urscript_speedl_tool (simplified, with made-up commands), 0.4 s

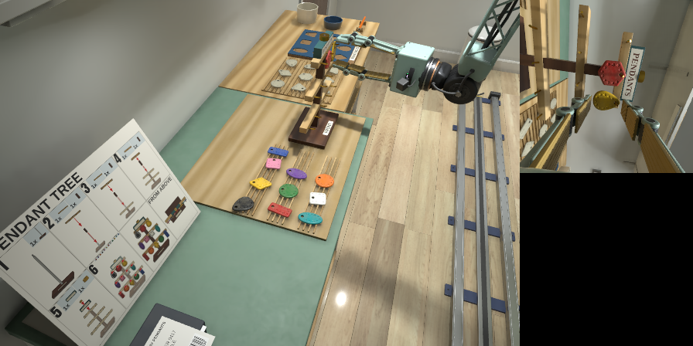R 247 543 1110, -85 1 53, -1 -100 0, 67. Base. Camera 1656, 0 68 73, 100 0 0

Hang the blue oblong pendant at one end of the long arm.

speedl(in_tool([0.030, 0.000, -0.092, 0.46, 0.04, 0.11]), a=5)
rq_move(152)
set_base([0.000, 0.000, 0.000])
